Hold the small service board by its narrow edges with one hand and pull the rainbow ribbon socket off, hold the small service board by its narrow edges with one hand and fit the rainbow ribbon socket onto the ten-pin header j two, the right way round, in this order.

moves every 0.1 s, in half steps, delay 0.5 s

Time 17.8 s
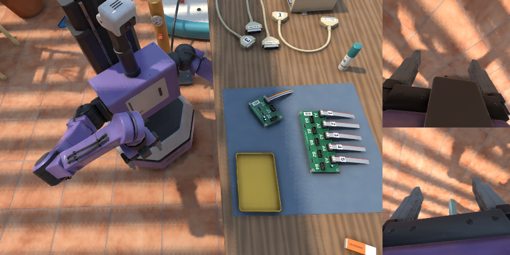C563 R455696324500600500579500561094e384684312 L570768342500600500421500439094e548736420

hold
R500500500500490500500 L485502500498502501500
R500502500500476500500 L461508501496504501500
R500502500500454500500 L425514499495506504500
R500504500500432500500 L389522499493510504500
R500506500500416500500e486484510 L366526500491512505500
R500506500500408500500 L354528501489512505500
R500506500500404500500e482476516 L349530503490512507500
R500506500500404500500 L346528502488514508500
R500506500500404500500 L346528502488514508500
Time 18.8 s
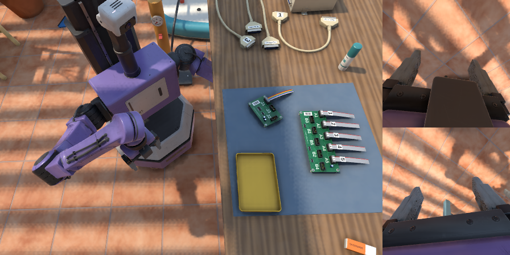C563 R455696324500600500568500573094e384684312 L562769342499600498420498441094e548739422

R500506500500404500500 L346528500488514508500
R500506500500404500500 L346530500490514507500
R500506500500404500500 L346530502490514507500
R498506501500404500500 L346528502490514507500
R500506500500404500500 L346528502488514508500
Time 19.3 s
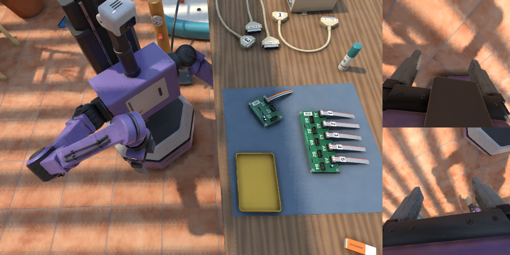C563 R455698324500600500509500600094e381680315 L533775342495599490415491449094e544751425

R500504500500406500500 L348526501487514506500
R500506500500406500500 L348528501487512506500
R501506502500404500500 L348526501489512505500
R500506500499404498500 L346528502489512505500
R500506500500410500500 L356524501489512505500
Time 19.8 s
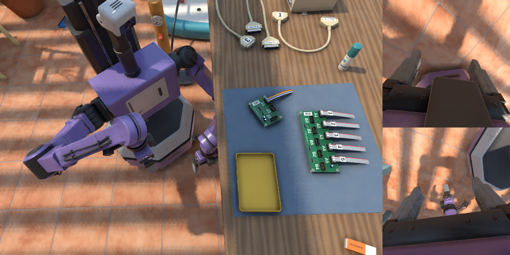C563 R455699324500600500444500583094e379678316 L501781342490598483411483458094e532765422

R500504500500420500500 L373522500489512505500
R500504500500436500500 L398516501491510505500e406528513
R500504500500450500500 L421512501493508504500e425520514
R500502500500468500500 L448508501e447512512
R500500500500482500500
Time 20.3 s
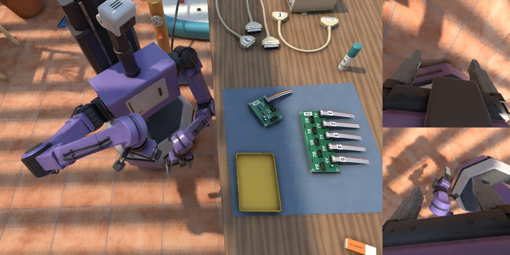C563 R455700324500600500404500529094e378677317 L470787341484596476408477468094e511777420

L488502501
hold
hold
hold
hold
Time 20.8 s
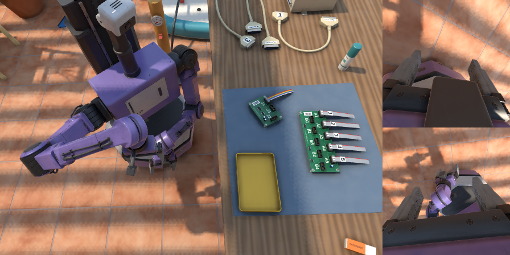C563 R455701324500600500401500490094e377676317 L452790341480594473407473475094e493783421

R500494500 L502494499
R500486500e499490498 L502486499e500488500
R501476502e499478498 L500474500e500476500
R501464502e499466498 L500464500e499462502
R500454500e499454498 L500454500e501454502
R500442500e500446500 L500444500e501446498
R500434500e501440504 L500434500e504440493
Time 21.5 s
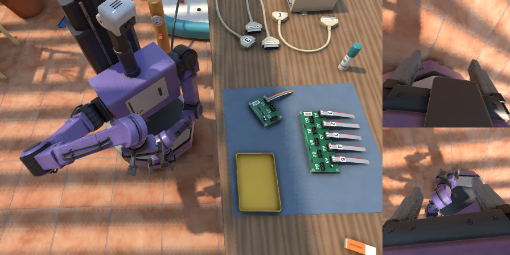C563 R455701324500600500401500488094e377676317 L451790341480594473407473475094e491783422

R500432500e501438504 L500432500e504440493
R500438500e501440502 L500438500e503442497
R500444500e498444501 L500444500e500444500
R500446500e498446501 L500444500e500444500
R500444500e498444501 L500444500e500444500
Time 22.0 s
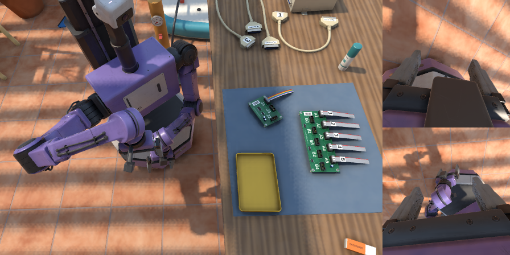C563 R455692324500600500401500488094e378669317 L451781341480594472407473475094e492776421

R500442500e500444500 L500442500e502444499
R500444500e500446500 L500444500e500444500
R500448500e499448498 L500448500e499446502
R500446500e500446500 L500446500e501446502
R500446500e498446501 L500446500e501446502
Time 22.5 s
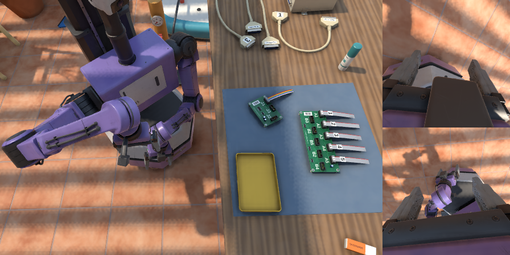C563 R455679324500600500401500488094e378657318 L451769341480594472407473475094e492764420

R501444502e498444501 L500444500e500446500
R501446502e500446500 L500446500e500446500
R500448500e499448498 L500448500e499446502
R500446500e499446498 L500446500e499446502
R500444500e498444501 L500446500e499444502
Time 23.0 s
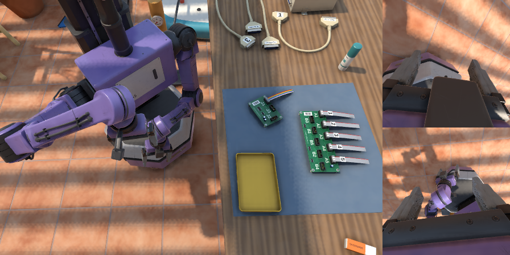C563 R455668324500600500401500488094e378646318 L451757341480594472407473475094e492753420

R500442500e498442501 L500442500e500444500
R500442500e498444501 L500442500e500444500
R500444500e500444500 L500442500e502444499
R500444500e500446500 L500444500e500444500
R500444500e500446500 L500444500e501446502
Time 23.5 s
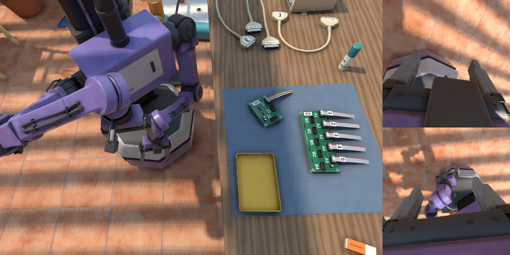C563 R455657324500600500401500488094e378635318 L451746341480594472407473475094e492741420

R500444500e500446500 L500444500e500446500
R500448500e500446500 L500448500e501446502
R500452500e498448499 L500452500e497448505
R501460502e496452495 L500460500e495450510
R500468500e499464496 L500468500e494462508
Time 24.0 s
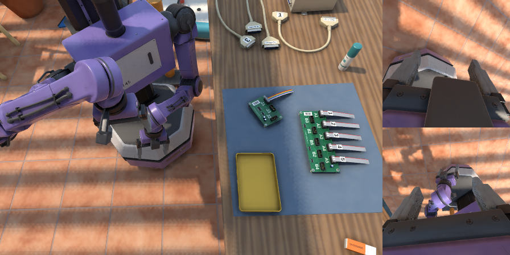C563 R455645324500600500401500488094e378623318 L451735341480594472407473475094e492730420

R500480500e499478496 L500480500e497476505
hold
hold
hold
hold
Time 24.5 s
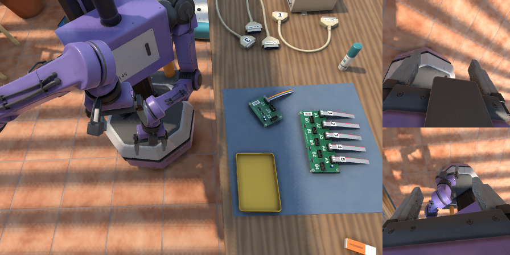C563 R455635324500600500401500488094e378612318 L451725341480594472407473475094e492719421

R500496500 L500496500
R500490500e500492500 L500490500e500492500
R500482500e500482500 L500482500e500484500
R501472502e500472500 L500472500e501472502
R501462502e500462500 L500462500e501462502
R501450502e500452500 L500452500e500452500
R500442500e501444502 L500442500e501446498
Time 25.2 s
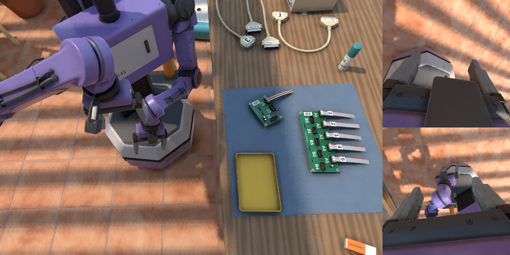C563 R455634324500600500401500488094e377609317 L451723341480594472407473475094e491716422

R500432500e501438504 L501432502e507442494
R500434500e501438504 L501432502e507442494
R500438500e501442502 L500438500e503444497
R500444500e500444500 L500444500e500446500
R500444500e500444500 L500446500e500446500
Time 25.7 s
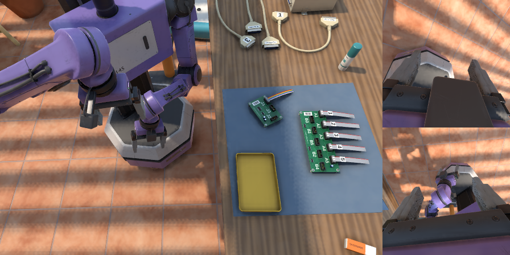C563 R455628324500600500401500488094e378603317 L451717341480594472407473475094e492710421

R500444500e500444500 L500444500e500446500
R501446502e500446500 L500446500e500446500
R501448502e498448499 L500448500e501446502
R500446500e498446501 L500446500e501446502
R500446500e498446501 L500446500e501446502
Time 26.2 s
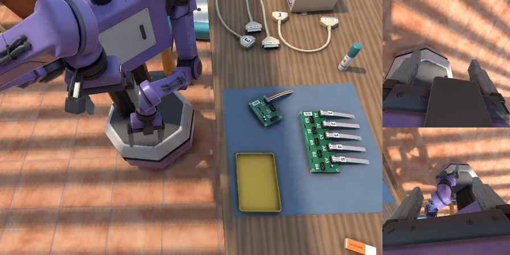C563 R455615324500600500401500488094e378591318 L451704341480594472407473475094e492698420

R500444500e500444500 L500442500e500446500
R500444500e500446500 L500444500e500446500
R500446500e500446500 L500446500e500446500
R500444500e500446500 L500446500e502446499
R500446500e500446500 L500446500e501446502
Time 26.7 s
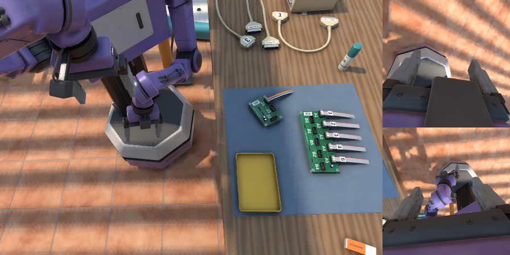C563 R455604324500600500401500488094e378580318 L451693341480594472407473475094e492687420

R500444500e500444500 L500444500e500444500
R500444500e500444500 L500442500e500444500
R500446500e498446499 L500446500e499446502
R500446500e499446498 L500446500e499446502
R501444502e500444500 L500444500e501446502
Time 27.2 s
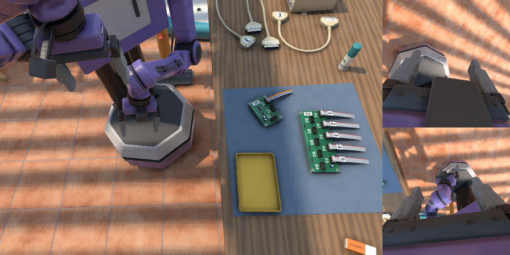C563 R455592324500600500401500488094e378569318 L451682341480594472407473475094e492676420

R501446502e500444500 L500446500e501446502
R501446502e498444501 L500446500e501446502
R500444500e500446500 L500444500e501446502
R500444500e500446500 L500444500e500446500
R500444500e500446500 L500444500e500446500
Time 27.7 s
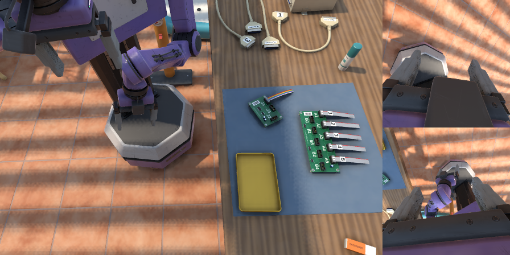C563 R455581324500600500401500488094e378558318 L451671341480594472407473475094e492665420

R500448500e499448498 L500448500e501446502
R500452500e497450497 L501452502e498448507
R500462500e496456495 L501462502e495454510
R500472500e497466497 L500472500e496466507
R500482500 L500482500e497480505
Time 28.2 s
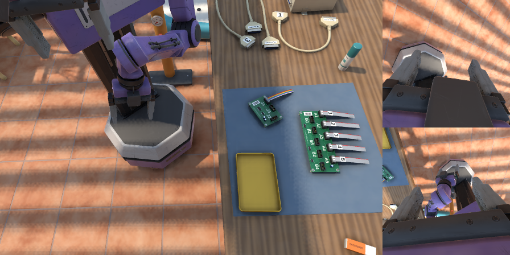C563 R455570324500600500401500488094e378546318 L451659341480594472407473475094e492653420

Le500492500
L500496500
hold
hold
R514500492501494496500 L521490502499508496500e516496497
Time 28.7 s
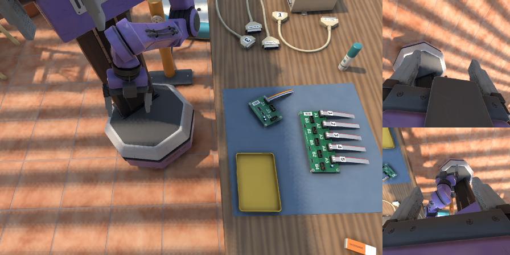C563 R455561324500600500401500488094e377537317 L451650341480594472407473475094e491643422

R530502483503486491500 L547482503500518492500e541490492
R554508471506476486500 L583474507500534485500
R575516463507466481500 L609468507501544483500
R596532459507456475500 L628466510503550480500
R613546460507448469500 L636466510503554480460
R623564470506442463500 L639468511504556480460e626438502
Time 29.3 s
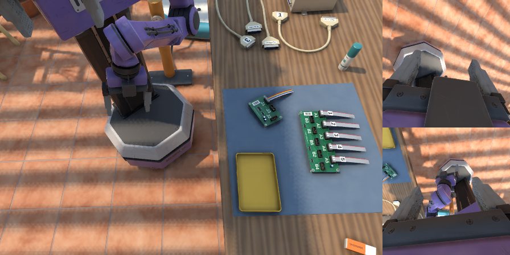C563 R456560324500600500401500487094e378536317 L452649341480594473407473475094e492642421

R625576478505442459500 L641472510504556480460e631426511
R622586489502442458500 L641476512504556480480e631414520
R616594497500442456500 L643478512505556482500e626404530
R611598507495442454500 L643482512506556484500e606406535
R606602514492444452500 L643486512506554486500
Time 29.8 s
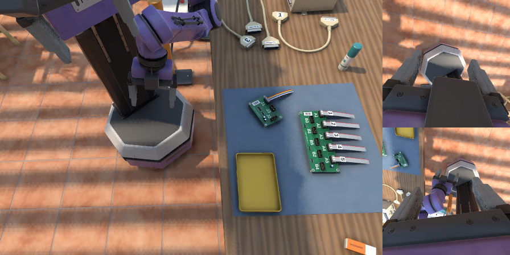C563 R471564317513599507408514464094e386540313 L473643343484596478401485504076e512636419

R600606520490446451500 L643492512508554485500
R595608526490448451500 L643496512508556485500
R591612532487450450500 L643500512509556487500
R587612535483452449500 L641504510509556489500
R582614538480454447500 L628508510507550489500
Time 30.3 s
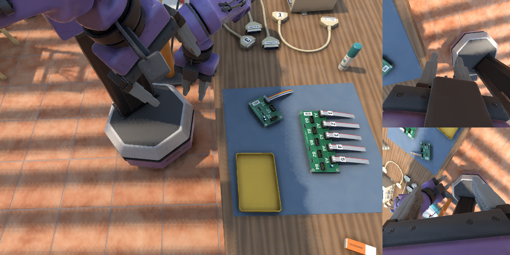C563 R495581315535592518438537431094e396555308 L502639346491599486410497543034e537619424

R577614542478454446500 L609510509508544491500
R572614545477458444500 L584512509506536492500
R567616549475460443500 L562512507505526494500
R563616552473464443500 L537510504503516497500
R558614554471466444500
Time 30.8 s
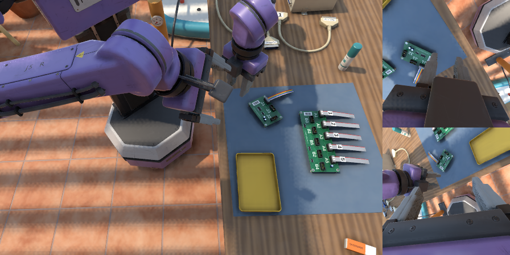C563 R515604320555579529481545413094e402573305 L531638348496600495433501574034e548606431

R551604552472472448500 L506502500
R541592546476476453500
R530572537480482462500
R521554527485488471500
R511532517
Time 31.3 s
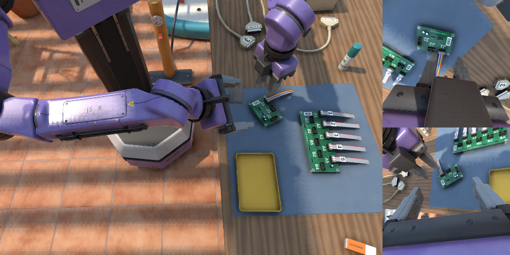C563 R530627329571560537524529407094e407594309 L548641350500600500453500588034e551600433

R507516508
hold
hold
hold
R500516494 L500500500500500500489
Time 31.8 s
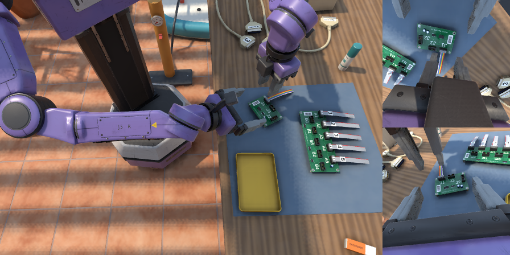C563 R538645338580542542545503411094e410613318 L549641350500600500454500589034e551600433

R503530491498502501500 L501502498
R508542491 L501506498
R516540499 L503508495
R526534509 L503512495
R536524514 L503514495
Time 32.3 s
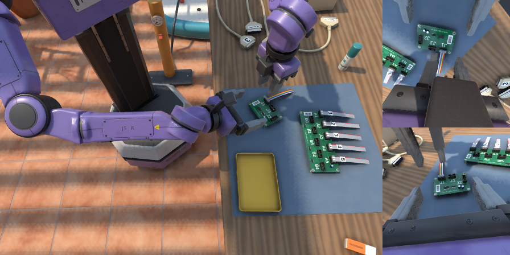C563 R539647339581540542546500411094e411615319 L549641350500600500454500589034e551600433

R544516520 L503516497
R546510522 L503516497
R546506522 L503518495
R542504521 L503520495
R534502517 L501522496500502500500
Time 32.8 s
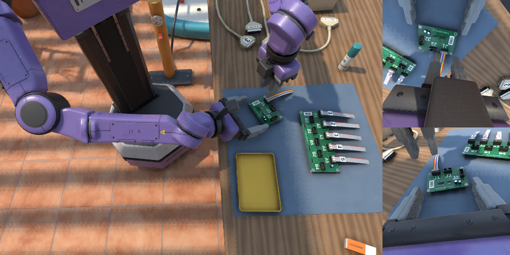C563 R542654339582541541545500411094e414618323 L549642349500600500454500589023e551600432

R525500513 L501524498
L501524498
R507500502500500500460 L502524499
R502500501500500500460 L500520500
R500500500500500500460 L500518500
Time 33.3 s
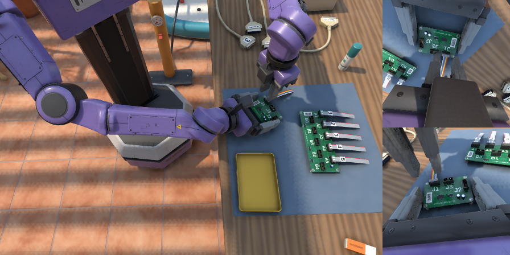C563 R551656343582541541545500411094e423618329 L550646348500600500454500589023e550602432

hold
R500500500
R500500500499500498490
R500500500500500500490
R500500500500500500490
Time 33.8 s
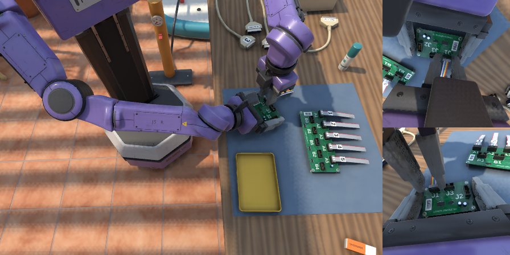C563 R554656344582541541545500411094e427617331 L550651348500600500455500589023e549604432

hold
hold
hold
L498506501
L498510501
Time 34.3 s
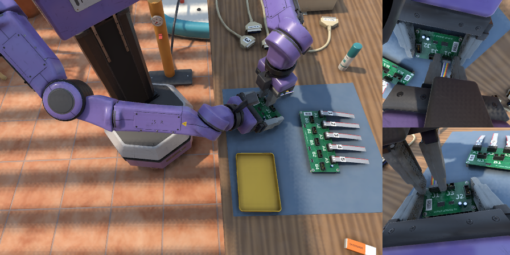C563 R554656344582541541545500411089e427617331 L550652348500600500455500589023e549605432

L496514501
L498514501498500499500
L498514501
L501512502
L501508502500500500500
hold
L500500500
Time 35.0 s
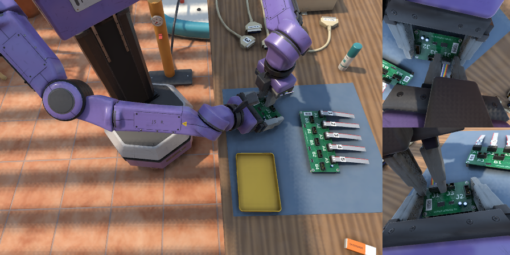C563 R554656344582541541545500411089e427617331 L550653348500600500455500589023e549605432

L498500501500500500477
hold
hold
hold
hold
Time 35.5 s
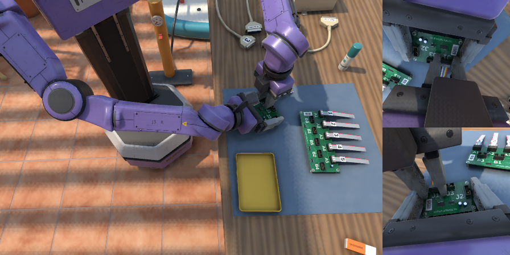C563 R554656344582541541545500411089e427617331 L550655348500600499455501589023e548606433

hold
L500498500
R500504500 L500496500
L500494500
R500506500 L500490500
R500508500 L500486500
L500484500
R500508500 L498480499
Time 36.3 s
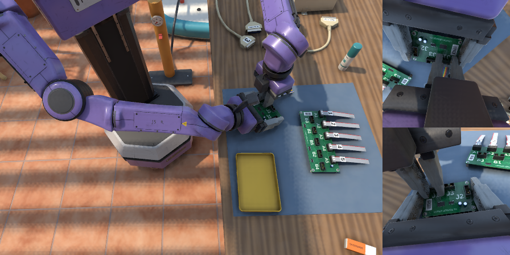C563 R554656344582541541545500411089e427617331 L550655349500600499455501589016e548606433

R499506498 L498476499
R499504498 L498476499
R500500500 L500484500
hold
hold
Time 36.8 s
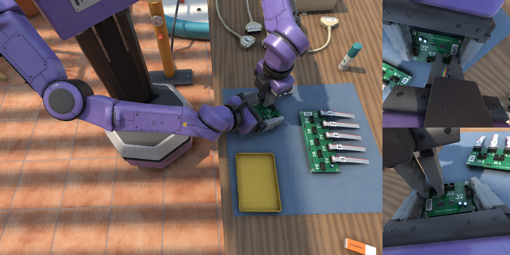C563 R554656344582539542545501411089e427618331 L550655349500600499455501589016e549606433

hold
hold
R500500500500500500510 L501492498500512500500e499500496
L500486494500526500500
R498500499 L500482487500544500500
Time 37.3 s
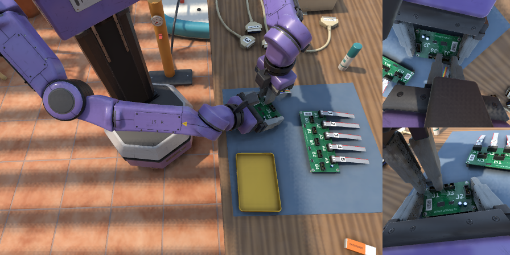C563 R554656344582541541545500411089e427617331 L550651348500600499455501589016e549604433

R493500498 L502480485500558500500
R488500493 L503480482500568500500
R481500491 L505480482500572500500
R478500488 L505482482500572500500
R476500488 L504484480500572500500
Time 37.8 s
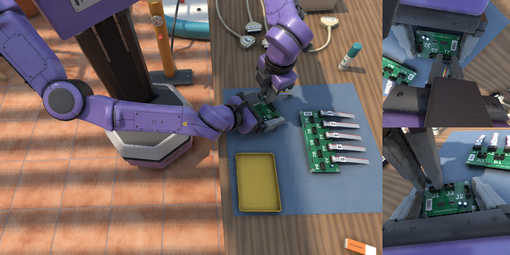C563 R554656344582541541545500411094e427617331 L550649348500600499463501593016e549604432

R478500490 L504488480500572500500
R483500492 L505488482500574500500
L507490481500574500500
R496500499500500500460 L509494481498574501500e497486482
R498500501500500500460 L507498481500572500500e495490483
